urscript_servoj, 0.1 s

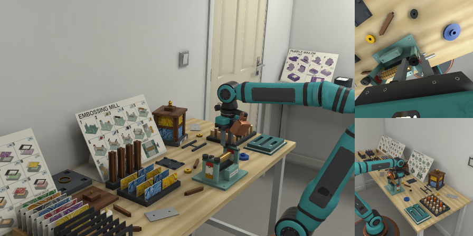R joints 8 -26 123 0 82 -163, 392 -46 126, 0 0 -100, -43 -90 0, 33. Base. Camera -58 1508 756, 38 -87 -31, -91 -41 2
servoj([0.1399, -0.4485, 2.1482, 0.0011, 1.4375, -2.8362])
rq_move(178)
set_base([0.000, 0.000, 0.0000])

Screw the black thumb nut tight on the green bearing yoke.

servoj([0.1420, -0.4478, 2.1475, 0.0011, 1.4383, -2.8644])
rq_move(254)
set_base([0.000, 0.000, 0.0001])
